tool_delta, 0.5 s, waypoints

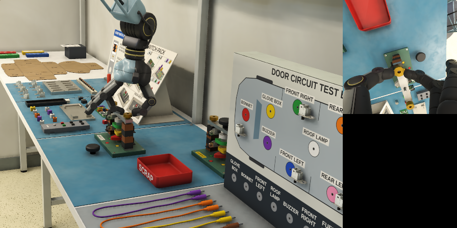R -119 436 1456, -10 99 -1, -99 -10 -12, 21, tips 0 -25 158, 30 117 163, 0 19 160, -30 118 163. Base. Camera 564, 1 28 96, 100 -4 0

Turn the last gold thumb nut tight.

R499500501500489613486t500504498i500502498m500495498r500498501 B500500499
